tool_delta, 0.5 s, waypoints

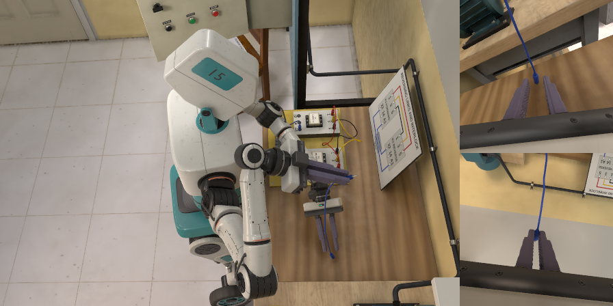R 168 1129 614, 89 46 -2, 2 0 100, 10. L 174 1671 634, 12 47 -88, -96 29 2, 30. Base. Camera 1708, -9 84 53, 99 11 0

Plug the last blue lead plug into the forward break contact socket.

R500500500500500500490 L503499515500500500500 B500500500
